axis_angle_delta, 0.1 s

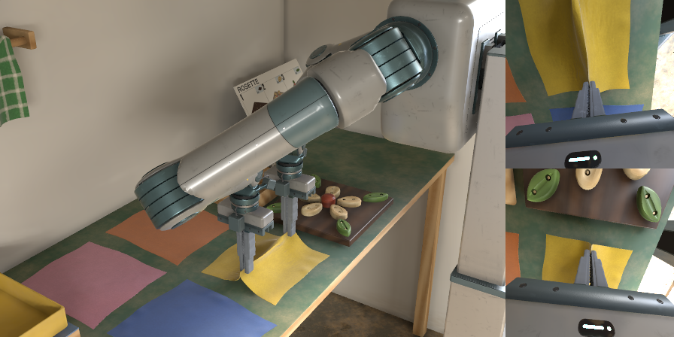R 395 24 49, 0 0 -100, -100 0 0, 3. L 394 223 49, 0 0 -100, -100 0 0, 3. Base. Camera -330 1215 890, 52 -74 -43, -82 -57 -2

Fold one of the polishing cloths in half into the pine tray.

right position: 0.0 0.0 5.4; rotation: -0.34 0.92 0.21 0.1; gripper: 0.6
left position: 0.0 0.1 5.4; rotation: 0.39 0.90 0.19 0.2; gripper: 0.5
base: 0.0 0.0 0.0
